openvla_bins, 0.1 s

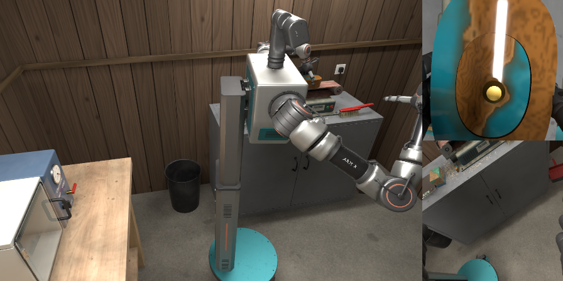R 751 -133 1073, 6 -2 100, 93 36 -5, 126, tips 0 -75 145, 23 74 147, 0 74 147, -23 74 147. L 691 -427 1972, 35 73 58, 20 55 -81, 94, tips 0 56 145, 23 -55 147, 0 -56 147, -23 -55 147. Base. Camera 1852, 0 -83 -56

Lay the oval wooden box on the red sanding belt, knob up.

128 128 128 128 128 128 255 128 128 128 128 128 128 128 128 128 128 128 128 128 128 128 128 128 128 195 128 128 128 128 128 128 128 128 128 128 128 128 128 128 128
